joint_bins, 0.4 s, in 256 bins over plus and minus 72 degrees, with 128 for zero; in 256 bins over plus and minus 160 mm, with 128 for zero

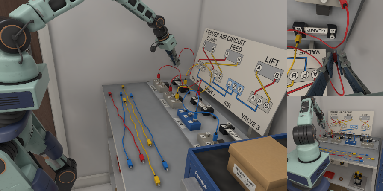R joints -30 59 -9 63 11 24 -3, 759 333 149, 54 21 -82, -38 92 -2, 12. Torso joints 401. Base. Camera 272 -794 504, 23 87 -43, 97 -25 2

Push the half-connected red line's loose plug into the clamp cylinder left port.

130 131 131 131 128 119 124 1 128 128 128 128
